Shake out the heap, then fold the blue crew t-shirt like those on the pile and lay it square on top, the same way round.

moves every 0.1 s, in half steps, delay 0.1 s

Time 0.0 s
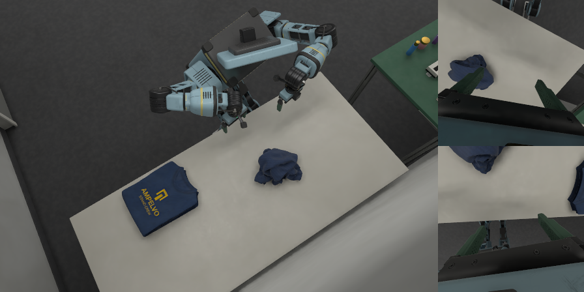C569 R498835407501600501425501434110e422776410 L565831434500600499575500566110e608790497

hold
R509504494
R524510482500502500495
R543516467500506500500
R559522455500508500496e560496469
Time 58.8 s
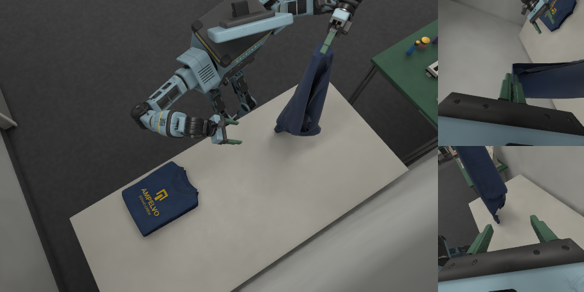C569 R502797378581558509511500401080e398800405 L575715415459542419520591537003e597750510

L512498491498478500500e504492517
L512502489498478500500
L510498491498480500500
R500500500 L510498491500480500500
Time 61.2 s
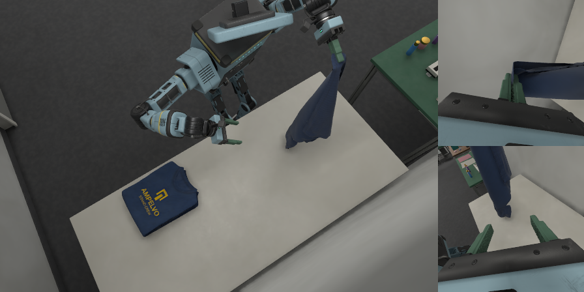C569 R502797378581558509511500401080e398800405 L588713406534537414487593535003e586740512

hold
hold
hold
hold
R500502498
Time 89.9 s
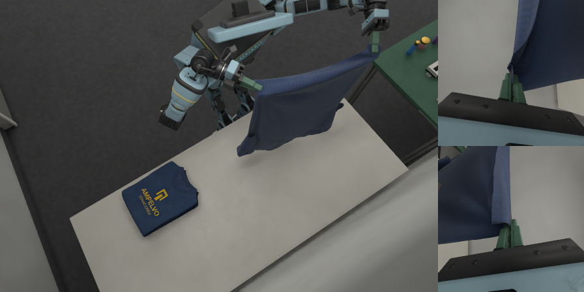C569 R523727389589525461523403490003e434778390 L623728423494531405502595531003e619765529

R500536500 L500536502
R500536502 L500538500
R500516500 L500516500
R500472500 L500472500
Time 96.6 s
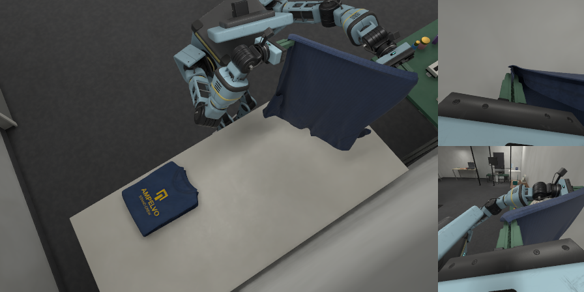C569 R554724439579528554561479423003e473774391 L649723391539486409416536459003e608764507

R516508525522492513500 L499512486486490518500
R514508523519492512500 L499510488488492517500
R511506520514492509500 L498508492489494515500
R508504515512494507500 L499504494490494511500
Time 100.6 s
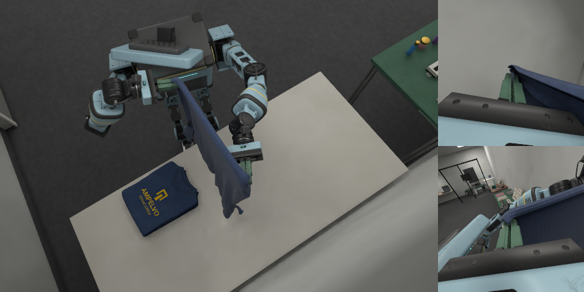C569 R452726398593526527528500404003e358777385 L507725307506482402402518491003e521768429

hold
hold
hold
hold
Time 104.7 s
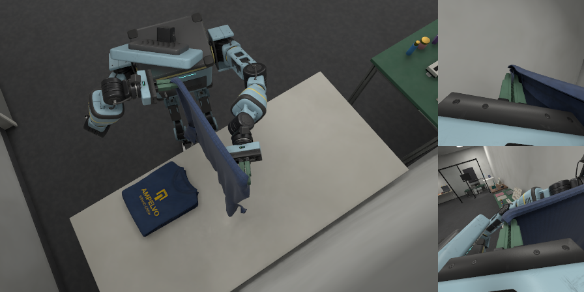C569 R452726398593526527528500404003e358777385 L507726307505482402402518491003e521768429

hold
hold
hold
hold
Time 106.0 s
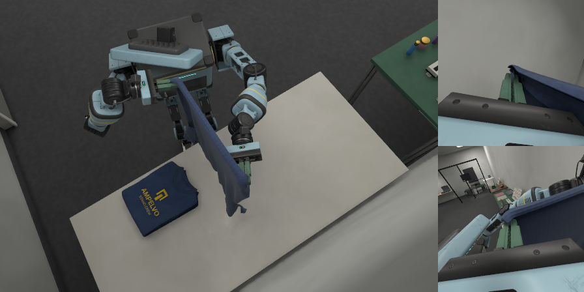C569 R452726398593526527528500404003e358777385 L507726307505482402402518491003e521768429

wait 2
R495500505
R492500510
R493500514
R493500514
R495498512
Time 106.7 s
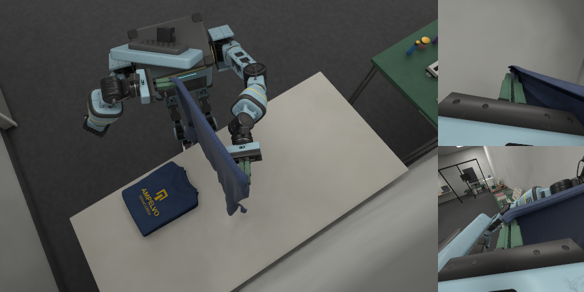C569 R451726400593526527527500404003e356777385 L507726307505482402402518492003e521768429

R496498507
R497500505
hold
hold
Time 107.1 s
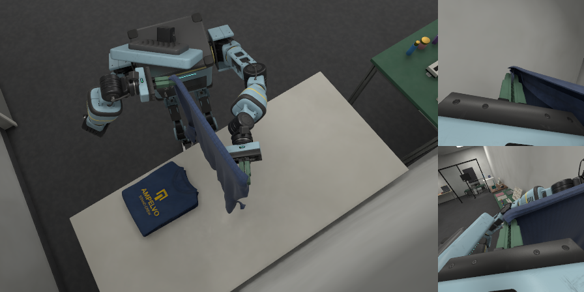C569 R450726401593526526527500404003e356777385 L507725307505482402402518492003e521768429

hold
hold
hold
hold
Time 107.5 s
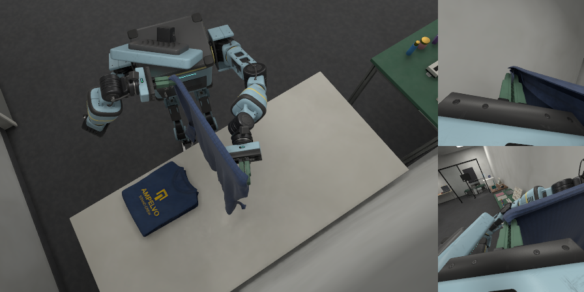C569 R450726401593526526527500404003e356777385 L507725307505482402402518492003e521768429

hold
hold
hold
hold
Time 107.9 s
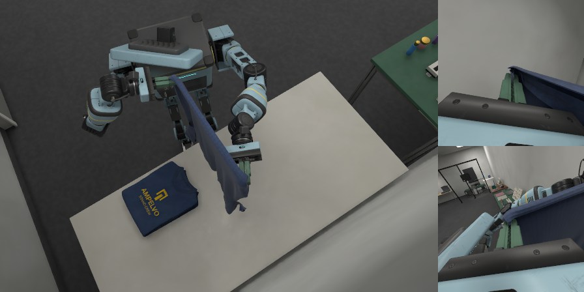C569 R450726401593526526527500404003e356777385 L507725307505482402402518492003e521768429

hold
hold
hold
hold
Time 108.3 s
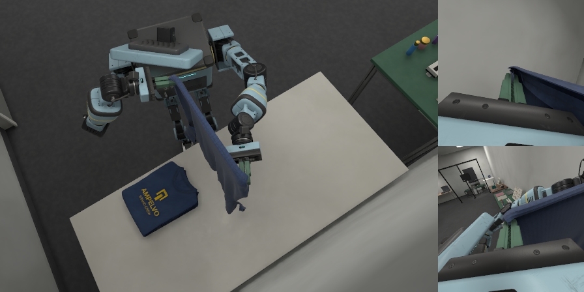C569 R450726401593526526527500404003e356777385 L507725307505482402402518492003e521768429

hold
hold
hold
hold
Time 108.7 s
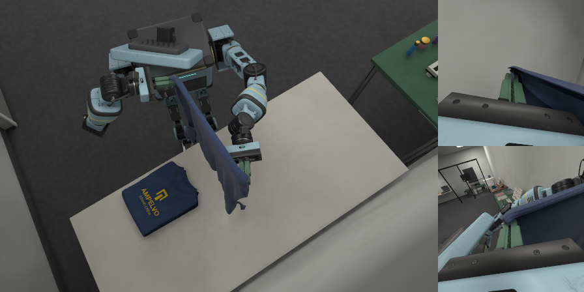C569 R450726401593526526527500404003e356777385 L507725307505482402402518492003e521768429

hold
hold
hold
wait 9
R510510506 L511508502502500501500
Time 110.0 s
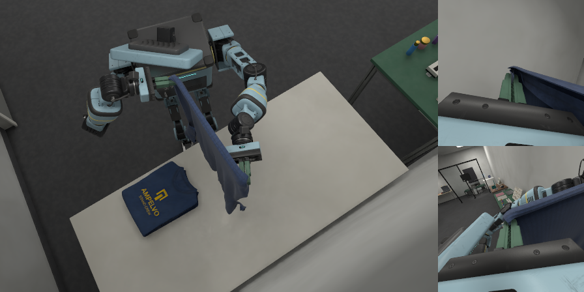C569 R450726401593526526527500404003e356777385 L507725307505482402402518492003e521768429

R520522507499498502500 L522520505503500505500
R535536510499496504500 L535532510507500511500
R546544513499494504500 L545540514507500513500
R549550515499496504500 L549546515509500512500
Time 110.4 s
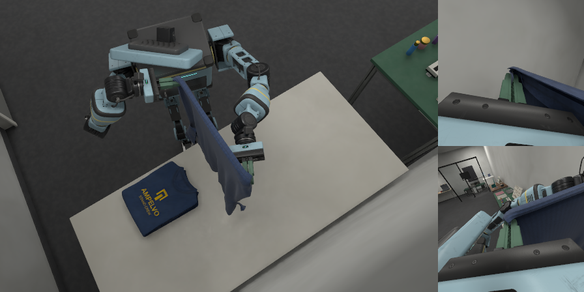C569 R456732402592528528529500404003e359780384 L512730309506486401401513493003e529770432

R547550517499496504500 L547548515510500514500
R544550520499496504500e521512495 L544544518507500513500
R544550520499496504500e517512496 L544546518507500513500
R544552522499496502500 L546546520505500513500
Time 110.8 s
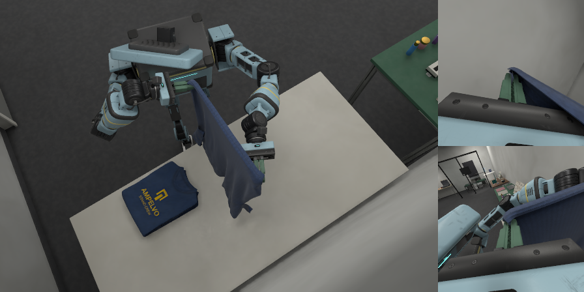C569 R466743406590531529531500405003e364783383 L522740313506492401400504493003e539775436

R544552522499496502500 L546548520505498511500
R544550522499496504500 L546548520507498511500e538520528
R543550525499496504500 L544546522507498511500e537516532
R543552525 L545546524505498511500
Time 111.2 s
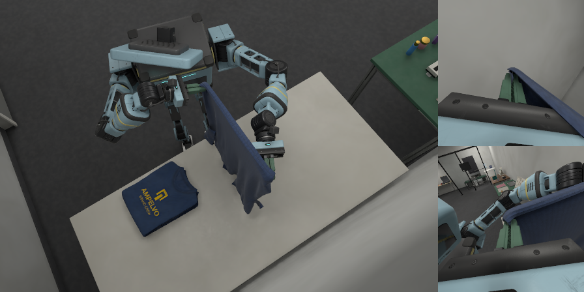C569 R475754410589534531533500406003e369787382 L532750317508496400400496493003e548780443

R543552525499496502500 L543550523505498513500
R543552527499496504500 L544550522505498513500
R543552527 L544548522505498511500
R543552527499498504500 L544548522505498511500
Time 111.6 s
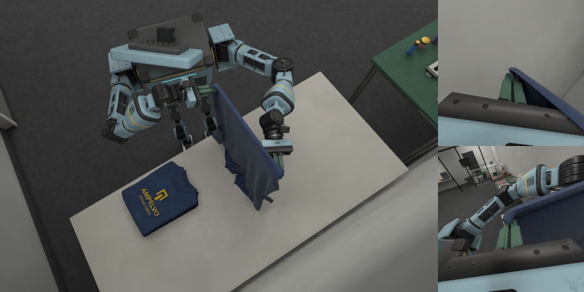C569 R485765415588536532535500406003e375791381 L541760322509500400401488491003e555786449

R543550527499496504500 L544546522505498513500
R543550527499496504500e532510503 L545548524505496513500e524516531
R543552527499496504500e534510504 L545550524505496513500
R543550527499496504500e536510506 L543548525505496513500
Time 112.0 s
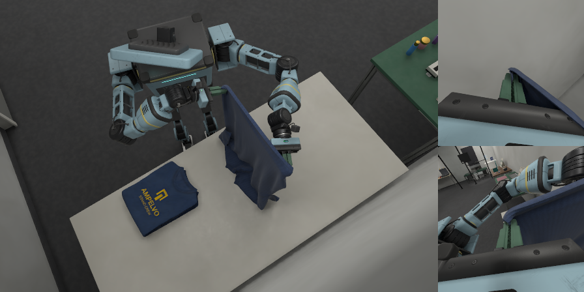C569 R494776421586539534537500407003e382793382 L550771328510505401403480489003e561791456

R544550528499496504500 L545550524506496515500
R544550528497496505500 L544550522506496515500
R543550527497496505500 L545548524506494515500
R543550527499496506500 L545548524505494513500
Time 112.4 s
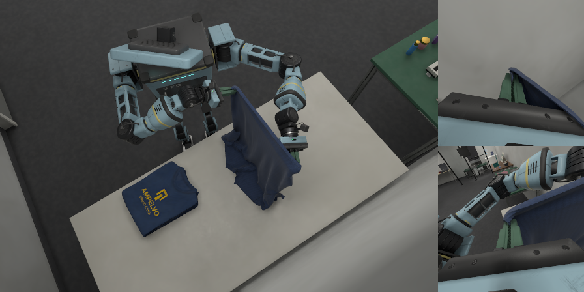C569 R503786426584542535539499408003e391796383 L560781333512509401406470486003e565796462

R544552528499496506500 L545550524505496513500
R544550528497496505500 L543548525506496515500
R544550530497496505500 L545550526506494515500
R544550530499494504500 L545550526506494515500
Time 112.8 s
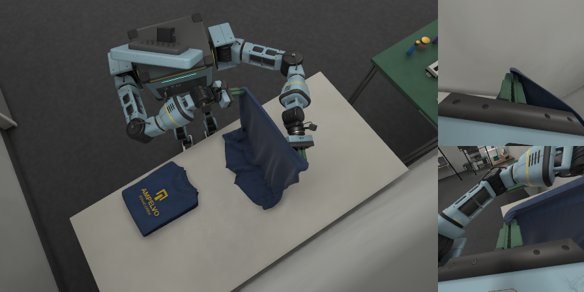C569 R513797432581546536541499409003e400799386 L569792339514514402410462481003e568800469

R544550528499496504500e542512519 L543550525506496515500e509508529
R540546527499496504500e537506518 L538546522505496513500e508504525
R533538525499496504500e535508518 L536538520505496511500
R523530519499496504500 L527530516504496507500
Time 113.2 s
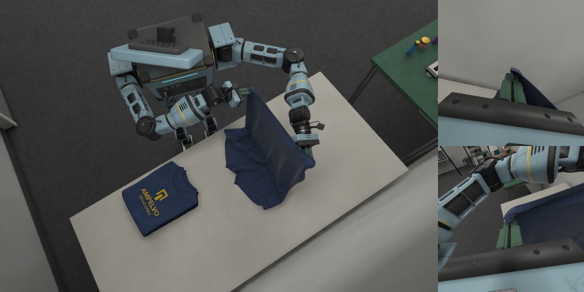C569 R522807437579549538543500410003e408801390 L578802344515519403414454478003e570801474

R516520515 L519518510501496506500
R509512510 L507514504
L504504499
hold
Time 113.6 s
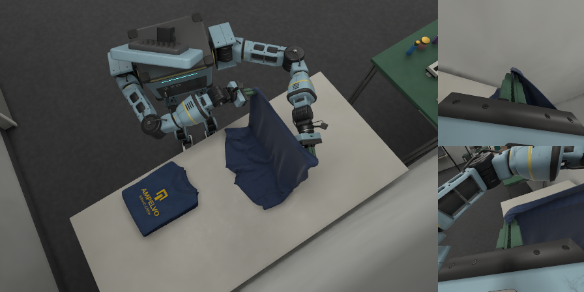C569 R525810439578550538544500410003e411802392 L581806346516520403416451476003e570802476

hold
hold
R499502504
hold
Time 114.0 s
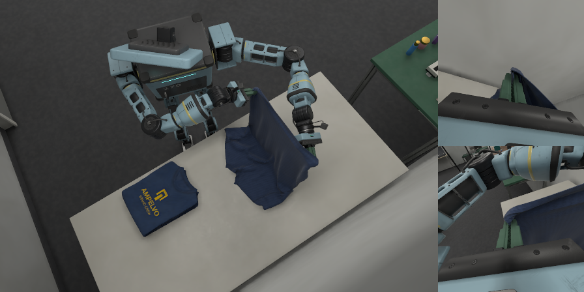C569 R525810439578550538544500410003e410802392 L581806346516520403416451476003e570802476

hold
hold
hold
hold
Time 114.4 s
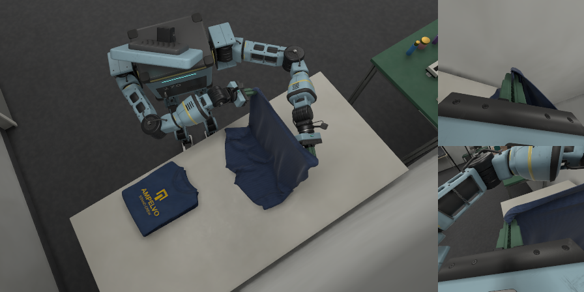C569 R525811439578550538544500410003e410802392 L581806346516520403416451476003e570802476

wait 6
R499500502 L500500498 B500501500
R496500501 L497500497
R496502501 L497500497 B499502500
R494502501 L495498495 B499503500
R492500500 L493498496 B499504500
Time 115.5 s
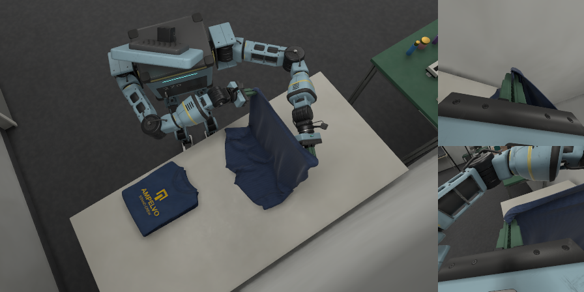C569 R525811439578550538544500410003e411802392 L581806346516521403416451476003e571802476

R492500500 L494500493 B499504500
R491502498 L492500492 B499505500
R489502497 L489500490 B498505500
R489500497 L489500490 B498506500
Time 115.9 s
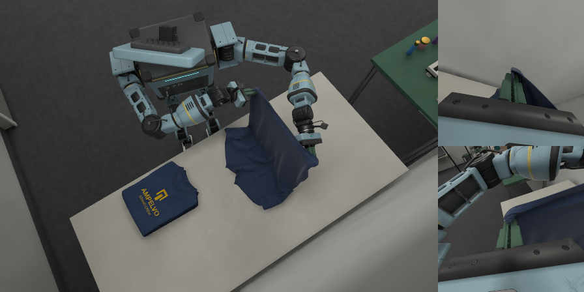C569 R525811439578550538544500410003e410803392 L581806346516520403416451476003e572803476

R487500497 L487500491 B498507500
R485502496 L487500491 B498508500
R485502496 L487502489 B498508500
R485500496 L485498489 B498508500
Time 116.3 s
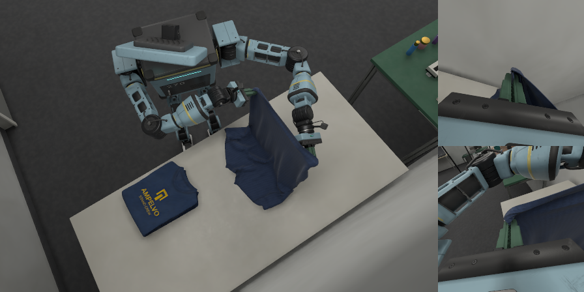C569 R525810439578550538544500410003e411803392 L581806346516521403416451476003e575803476

R482500494 L483498488 B497509500
R480502493 L483500488 B497510500
R480502493 L483500488 B497510500
R482502492 L482500486 B497511500
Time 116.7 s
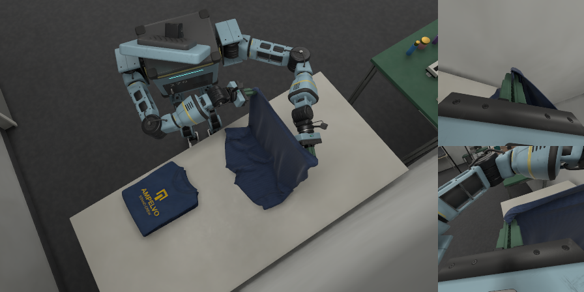C569 R525810439578550538544500410003e411804392 L581806346516520403416451476003e578804476

R477502491 L477500483 B497511500
R477502491 L478500485 B497512500
R477502489e477498491 L478500485 B496512500
R475502490e475498492 L478498485 B496513500
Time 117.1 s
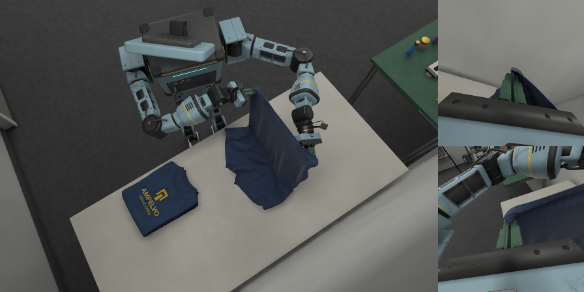C569 R525811439578550538544500410003e410805393 L581806346516520403416451476003e581805475

R475500490 L478498485 B496513500
R475502490 L475500483 B496514500
R474502488 L475502481e491496480 B496514500
R472500488 L475500481 B496514500
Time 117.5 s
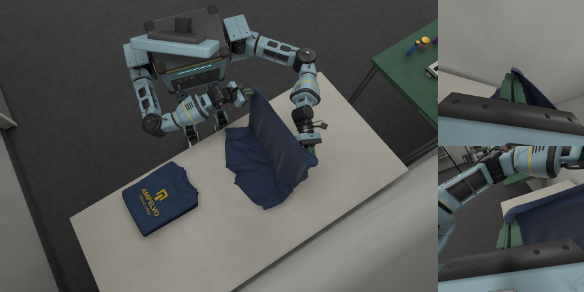C569 R525811439578550538544500410003e410806395 L581806346516520403416451476003e585805475

R470500489498498500500 L473498482 B496515500
R470504487 L471502482 B496515500
R472504488 L475500481 B496515500
R472502486 L472500480 B495515500
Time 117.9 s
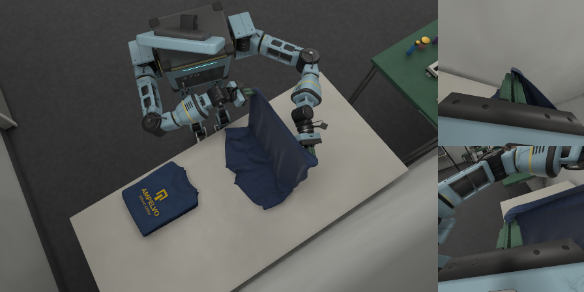C569 R525811439578550538544499410003e410807397 L581806346516520403416451476003e589805474

R470500487 L472498480 B495516500
R468500487 L471498482 B496516500
R470502485 L473500482 B496516500
R470504485 L472502478e485494473 B495516500
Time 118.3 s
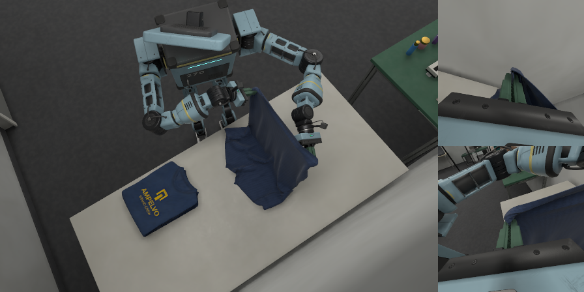C569 R525810439578550538544499410003e410809400 L581806346516520403416451476003e592806473

R470502485 L472500478 B495517500
R468500487 L471498480 B495517500
R468502487e468500497 L471498480 B495517500
R470504485 L472500480 B495516500
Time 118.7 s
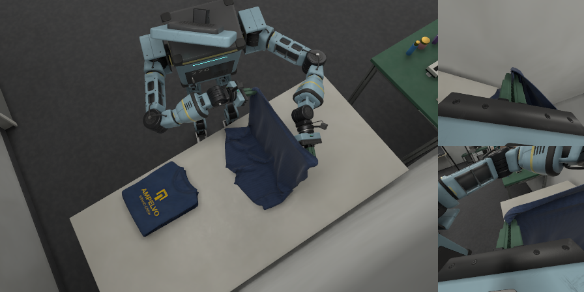C569 R525810439578550538544499410003e409810403 L581806346516520403416451476003e596806472

R468502485 L471498480 B495516500
R468500485 L471498480 B496517500
R468500485 L471500480 B496517500
R471502484 L472502480 B495517500
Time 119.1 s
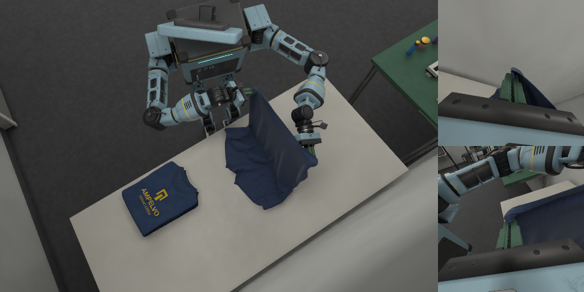C569 R525810439578550538544499410003e409811407 L581806346516520403416451476003e599806471

R470504485 L470502478 B495517500
R468502487 L471498480e480492476 B495516500
R468502487 L472500480 B495516500
R470502485500500502500 L472500480 B495516500
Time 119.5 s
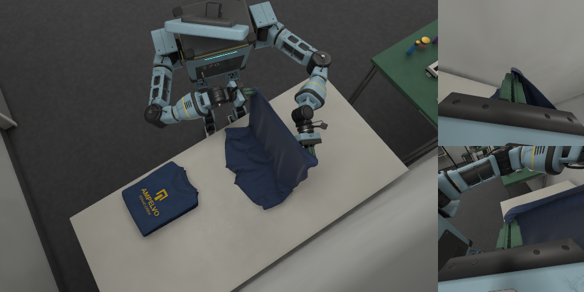C569 R525810439578549538544500410003e409813411 L581806346516520403416451476003e601806470

R470502485 L472498480 B496516500
R470502487 L473498482 B496516500
R470502487e472502505 L475500481 B496516500
R472502488e475500506 L475500481 B496515500
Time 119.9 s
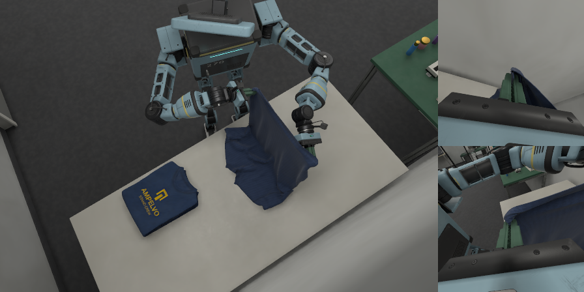C569 R525811439578550538543500410003e410814416 L581806346516520403416451476003e603806469

R472500486e477502506 L475498481 B496514500
R472502486 L475498481 B495514500
R472504488 L475502481 B496514500
R475500490 L478498485 B496514500
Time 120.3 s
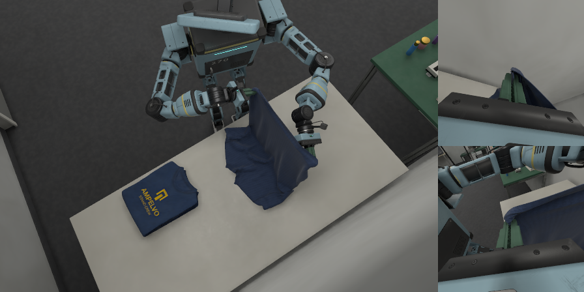C569 R524811439578550538543500410003e410815421 L581806346516520403416451476003e603806469

R477502489 L480500484 B496513500
R474502488 L479500482 B496513500
R475502490 L478498485 B497512500
R477502491 L480498484 B497512500
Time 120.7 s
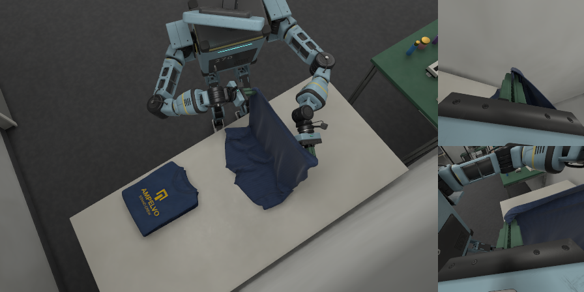C569 R524810439578550538543500410003e411816425 L581806346516520403416451476003e604806469

R479502491 L482500486 B497511500
R479500491 L482500486 B497511500
R480500493 L483498488e481490488 B497510500
R482502492 L485498487 B497510500
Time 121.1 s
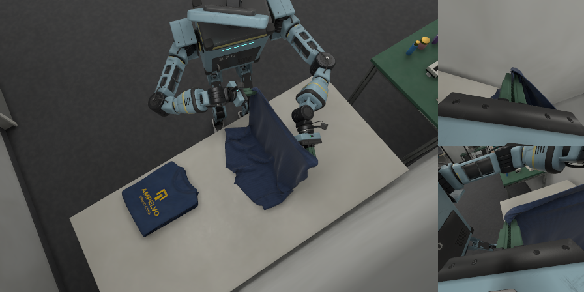C569 R525810439578550538544500410003e412817429 L581806346516520403416451476003e604806468

R482502492 L485498487 B497509500
R484502494 L487502489 B497509500
R485502496 L487500491 B498508500
R485502496 L489500490 B498507500
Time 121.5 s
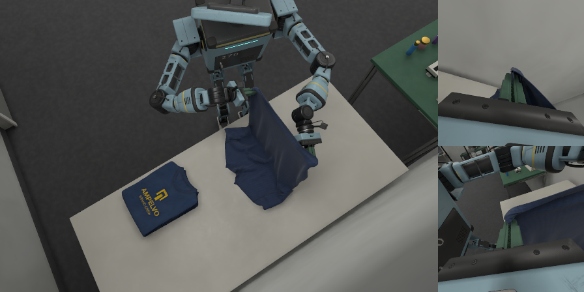C569 R525810439578549538544500410003e412818432 L581806346516520403416451476003e604805469

R486502493e488494503 L489500488 B498507500
R486502495498498500500 L489500490 B498506500
R489500498 L492500494 B499505500
R489500498 L494498493 B499505500
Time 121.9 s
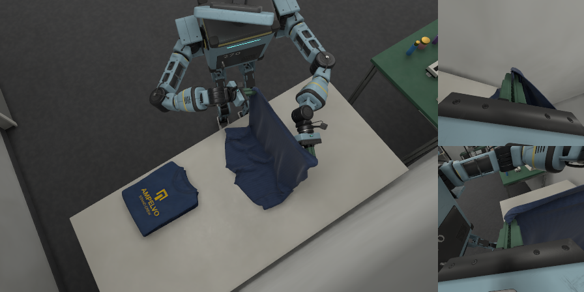C569 R525810439578550537544499410003e412817434 L581806346516520403416451476003e604805469

R491502496 L494500491 B499504500
R493502498 L497500495 B499504500
R494502499 L497498497
R496502501 L499500496 B499502500
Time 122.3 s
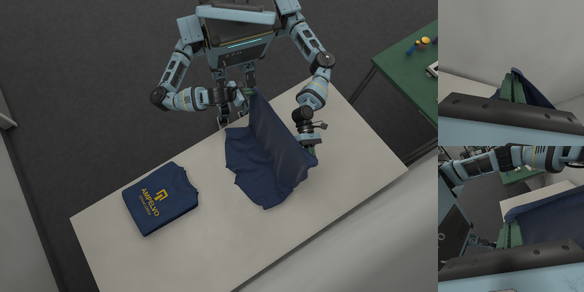C569 R525810439578550537544499410003e413817436 L581806346516520403416451476003e604805469

R496502501 L499500494
hold
hold
hold
hold
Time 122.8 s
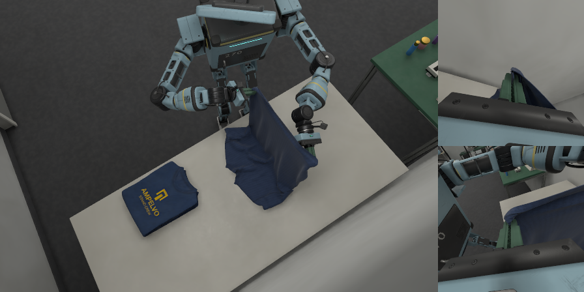C569 R524810439578550537544499410003e413817436 L581806346516520403416451476003e604805469

R500500500500500500500 L500500500500500500500
hold
L502500500
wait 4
R513508509 L514506505503498503500
